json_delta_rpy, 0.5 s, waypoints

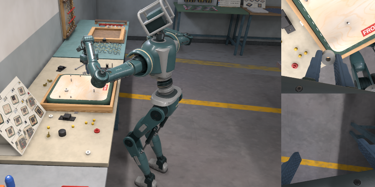R 293 -455 186, 0 0 -100, 71 70 0, 110. L 333 360 275, 0 0 -100, -26 -96 0, 23. Base. Camera -706 1581 1030, 41 -76 -50, -87 -50 4

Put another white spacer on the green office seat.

{"right": {"position": {"x": -0.1, "y": -0.1, "z": -0.4}, "rotation": {"roll": 0.1, "pitch": 0.0, "yaw": 0.0}}, "left": {"position": {"x": 46.4, "y": -70.0, "z": -97.0}, "rotation": {"roll": -0.1, "pitch": 0.1, "yaw": -0.5}, "grip": 0.17}, "base": {"forward": -0.2, "left": -0.2, "turn_left": 0.0}}
